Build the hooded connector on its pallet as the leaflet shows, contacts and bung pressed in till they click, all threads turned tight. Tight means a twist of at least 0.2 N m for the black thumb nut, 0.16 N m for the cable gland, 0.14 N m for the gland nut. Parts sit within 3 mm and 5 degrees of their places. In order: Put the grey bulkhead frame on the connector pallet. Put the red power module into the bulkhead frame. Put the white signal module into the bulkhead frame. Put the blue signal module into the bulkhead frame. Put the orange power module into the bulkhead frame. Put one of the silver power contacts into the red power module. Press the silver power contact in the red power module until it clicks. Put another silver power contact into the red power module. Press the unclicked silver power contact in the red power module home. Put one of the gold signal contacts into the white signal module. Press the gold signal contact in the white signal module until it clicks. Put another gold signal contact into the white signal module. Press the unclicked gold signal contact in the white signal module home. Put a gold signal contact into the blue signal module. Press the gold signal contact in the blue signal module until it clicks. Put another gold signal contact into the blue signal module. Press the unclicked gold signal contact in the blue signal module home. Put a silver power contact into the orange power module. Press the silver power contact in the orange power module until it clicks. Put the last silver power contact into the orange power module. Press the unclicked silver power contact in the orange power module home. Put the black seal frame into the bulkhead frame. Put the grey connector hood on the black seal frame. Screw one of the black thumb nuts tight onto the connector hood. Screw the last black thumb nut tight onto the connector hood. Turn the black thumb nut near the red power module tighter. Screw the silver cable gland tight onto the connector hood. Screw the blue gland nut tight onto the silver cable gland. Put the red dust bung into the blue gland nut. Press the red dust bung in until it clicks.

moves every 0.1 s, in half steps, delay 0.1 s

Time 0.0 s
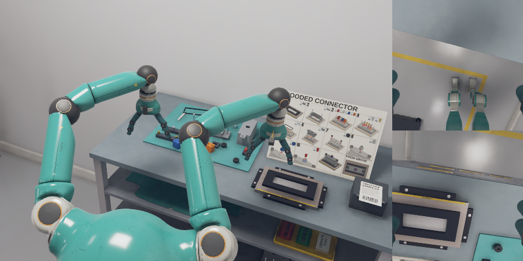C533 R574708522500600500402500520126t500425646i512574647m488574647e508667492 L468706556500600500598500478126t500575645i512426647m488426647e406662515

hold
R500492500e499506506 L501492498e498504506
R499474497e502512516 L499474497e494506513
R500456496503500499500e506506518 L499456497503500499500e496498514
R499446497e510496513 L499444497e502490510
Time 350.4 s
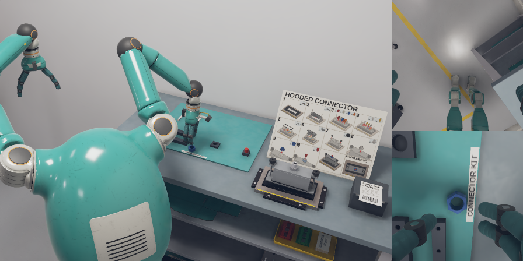C533 R508742600500600500469500405046t500468646i512531647m488531647e449639589 L352691607500600500590500544126t500575645i512426647m488426647e329658540

hold
hold
R502514501
R504530500
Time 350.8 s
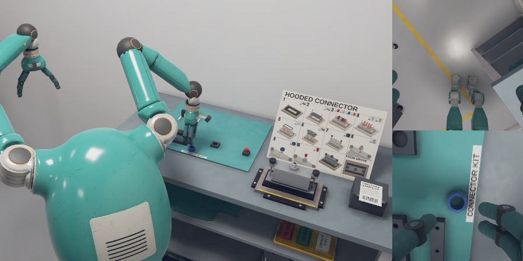C533 R508743600500600500470500405046t500468646i512531647m488531647e449640590 L352691607500600500590500544126t500575645i512426647m488426647e329658540

R506540501
R504544500e529510523
R503536499e527508518
R500524500e517508512
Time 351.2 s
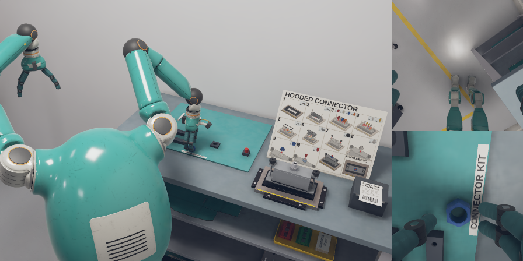C533 R509751600500600500470500405046t500468646i512531647m488531647e453642594 L352691607500600500590500544126t500575645i512426647m488426647e329658540

R500512500e506506507
Re501504503
hold
Rt500504500i500496500m500496500
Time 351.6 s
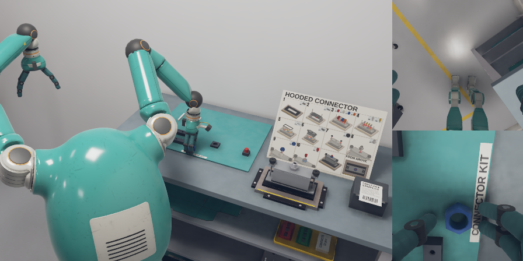C533 R509754600500600500470500405046t500468646i512531647m488531647e455643596 L352691607500600500590500544126t500575645i512426647m488426647e329658540

Rt500505500i500495500m500495500
Rt500505500i500495500m500495500
Rt500505500i500495500m500495500
Rt500505500i500495500m500495500
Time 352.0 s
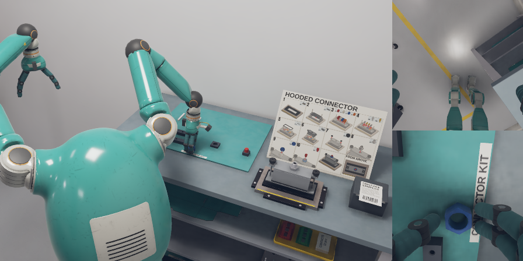C533 R509753600500600500470500405037t500473646i512526647m488526647e455643596 L352691607500600500590500544126t500575645i512426647m488426647e329658540

Rt500505500i500495500m500495500
Rt500505500i500495500m500495500
Rt500505500i500495500m500495500
Rt500501500i500495500m500495500
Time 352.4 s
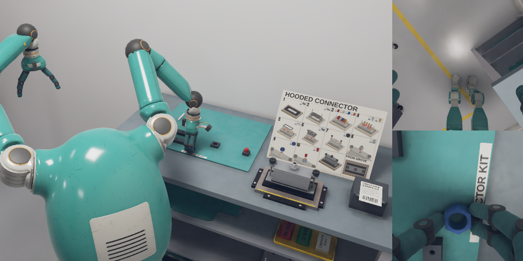C533 R509753600500600500470500405026t500478646i512521647m488521647e455643596 L352691607500600500590500544126t500575645i512426647m488426647e329658540

Rt500505498i500496499m500496499
Rt500514494i500490496m500490496
Rt500523490i500485494m500485494
Rt500524489i500483493m500483493
Rt500523490i500483493
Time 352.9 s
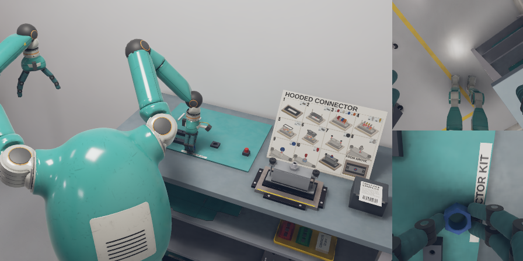C533 R509753600500600500470500405022t500480645i512519646m488519646e455643596 L352691607500600500590500544126t500575645i512426647m488426647e329658540

Ri500482493
hold
hold
R500494500
R500488500
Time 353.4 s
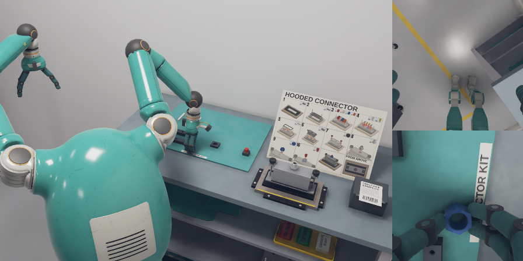C533 R509753600500600500470500405021t500481645i512519646m488518646e455643595 L352691607500600500590500544126t500575645i512426647m488426647e329658540

R500480500
R500476500
R500474500
R500474500
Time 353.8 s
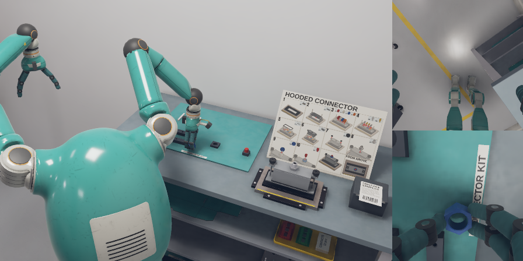C533 R509750600500600500470500405021t500481645i512519646m488518646e453642594 L352691607500600500590500544126t500575645i512426647m488426647e329658540

R500482500
hold
hold
hold
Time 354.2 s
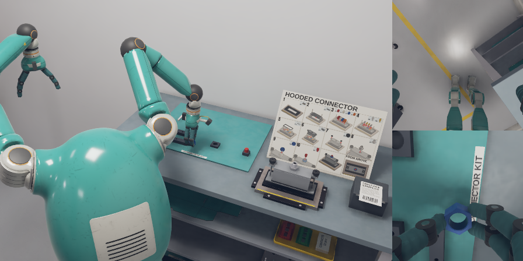C533 R508746600500600500470500405021t500481645i512519646m488518646e451640591 L352691607500600500590500544126t500575645i512426647m488426647e329658540

R511488494500496500500
R521474487500494500500
R533456479500492500500
R544442473500490500500
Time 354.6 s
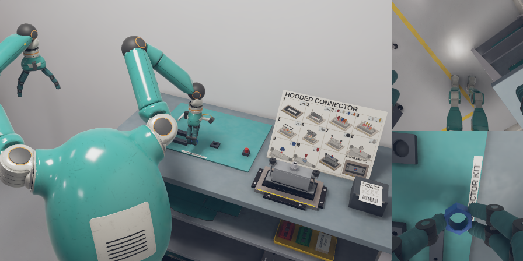C533 R513741597500600500474500404021t500481645i512519646m488518646e454637590 L352691607500600500590500544126t500575645i512426647m488426647e329658540

R557434468500486500500e527476488
R566434463499484502500e530488502
R575438458499482502500e539500517
R578446455500480500500e550498515
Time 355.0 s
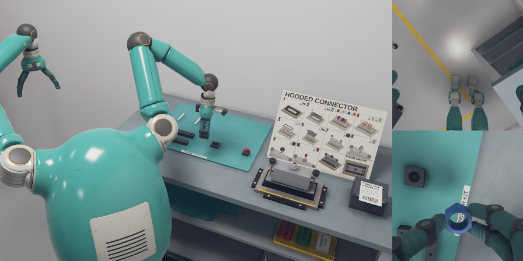C533 R526726590499600501485500401021t500481645i512519646m488518646e461634589 L352691607500600500590500544126t500575645i512426647m488426647e329658540

R581454452498478499500e560500517
R584462451498478499500e571506522
R589470451501478498500e582506518
R589480449501478498500e590506513
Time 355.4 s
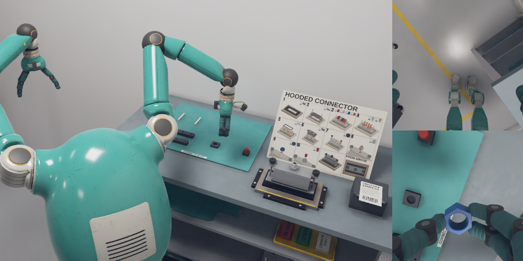C533 R544718579500600500501500400021t500481645i512519646m488518646e476634593 L352691607500600500590500544126t500575645i512426647m488426647e329658540

R590490447500478500500e597514511
R593494446500478500500e600522510
R592500448498478499500e600524501
R592502448498476499500e600528495
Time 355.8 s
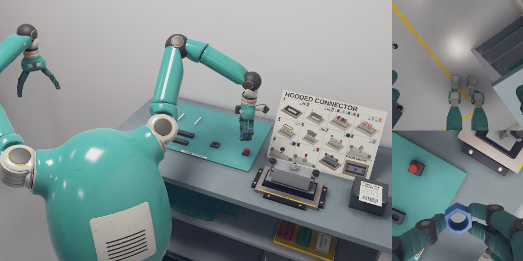C533 R561716569499600500516500401021t500481645i512519646m488518646e492637594 L352691607500600500590500544126t500575645i512426647m488426647e329658540

R590504447501476498500e597530487
R591506445501478498500e598540485
R590508447501478498500e595538476
R589508449501478498500e591536465
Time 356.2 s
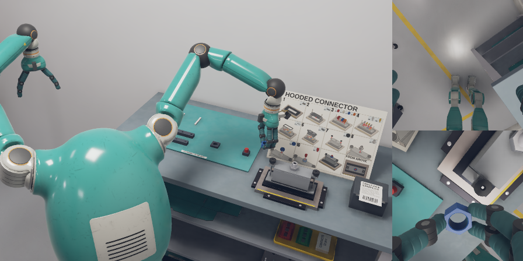C533 R581717557499600500532500405021t500481645i512519646m488518646e514643591 L352691607500600500590500544126t500575645i512426647m488426647e329658540

R583510453500478500500e583546468
R575510456500480500500e577550468
R566510463501484498500e562542468
R552510470501488498500e549538473
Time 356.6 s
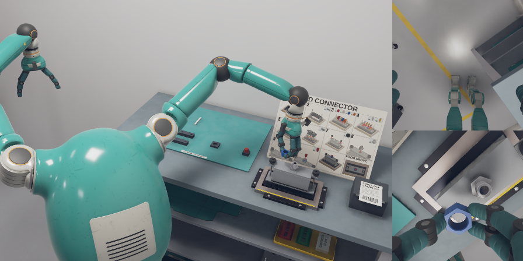C533 R598718547499600500547500412021t500481645i512519646m488518646e532653584 L352691607500600500590500544126t500575645i512426647m488426647e329658540

R535506478501492498500e534532482
R523504486501494498500e523522488
R511502494
hold
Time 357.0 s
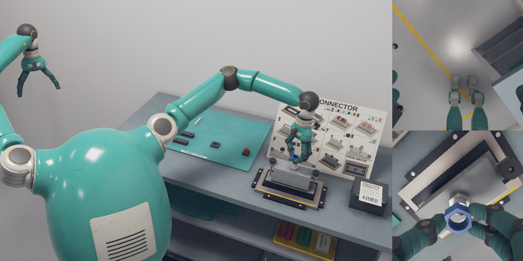C533 R605720543500600500552500415021t500481645i512519646m488518646e540660579 L352691607500600500590500544126t500575645i512426647m488426647e329658540

hold
R500500500
Rt500521491i500481492
R500506500
R500510500
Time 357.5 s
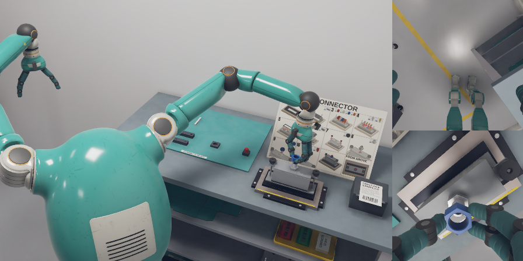C533 R606720543500600500552500415021t500481645i512519646m488518646e541660579 L352691607500600500590500544126t500575645i512426647m488426647e329658540

R502510501
R501508498
R500510500
R500510500
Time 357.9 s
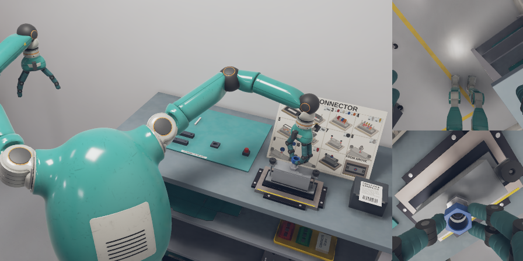C533 R606722543500600500552500415021t500481645i512519646m488518646e541660579 L352691607500600500590500544126t500575645i512426647m488426647e329658540

R500508500
R500510500
R500510500
R500510500
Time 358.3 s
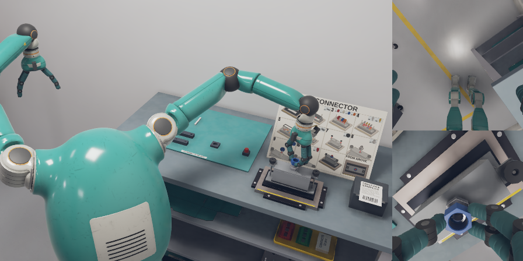C533 R606724543500600500552500415021t500481645i512519646m488518646e541661579 L352691607500600500590500544126t500575645i512426647m488426647e329658540

R500508500
R500508500
R500508500
R500510500
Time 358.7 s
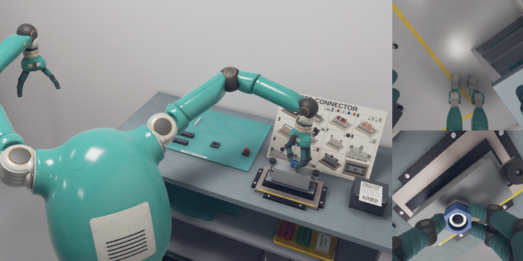C533 R606726543500600500552500415021t500480645i512519646m488518646e541661579 L352691607500600500590500544126t500575645i512426647m488426647e329658540

hold
R502500501
hold
hold
